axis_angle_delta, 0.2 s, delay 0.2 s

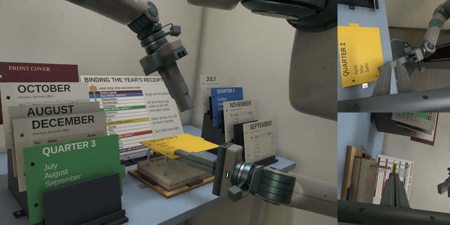R 412 110 103, 93 38 0, 0 0 100, 1. L 417 102 241, -36 -40 -84, -89 -13 44, 14. Base. Camera -177 580 383, 80 -57 -21, -56 -82 10

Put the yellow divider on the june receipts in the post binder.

right position: 0.0 0.0 -1.0; rotation: -0.74 -0.09 -0.67 0.7; gripper: 0.0
left position: 4.0 -4.1 1.9; rotation: -0.79 -0.50 0.36 5.1
base: 0.0 0.0 0.0
